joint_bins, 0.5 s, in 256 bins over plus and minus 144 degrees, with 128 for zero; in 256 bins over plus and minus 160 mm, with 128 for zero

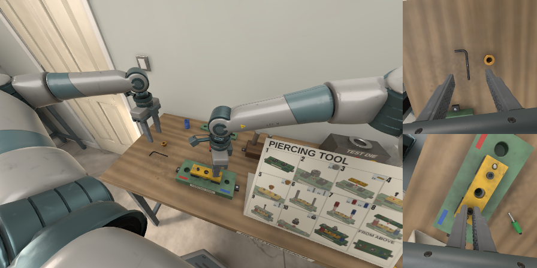R joints 107 -6 -107 105 -78 68 165, 420 154 936, 0 0 -100, 85 52 0, 10. L joints -29 99 32 124 97 -88 -40, 421 481 990, 0 0 -100, 98 21 0, 60. Torso joints 687. Base. Head 31 41. Camera 126 47 1420, 64 38 -66, 51 -86 0

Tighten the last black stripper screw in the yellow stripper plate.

128 128 128 128 128 128 128 47 128 128 128 128 128 128 128 119 128 128 128 128 128 128
